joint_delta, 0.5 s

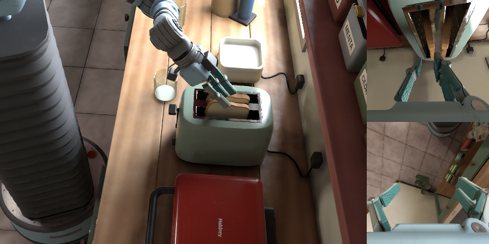R joints 70 0 45 0 -115 0, 553 -212 266, 0 0 -100, 0 100 0, 120. L joints 14 56 108 20 -98 66, 408 550 254, 34 58 -74, -87 48 -3, 28. Torso joints 488. Camera 1008 210 1059, -55 21 -81, 30 95 4

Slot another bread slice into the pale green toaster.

R500501500501500500500 L369332637094550506498
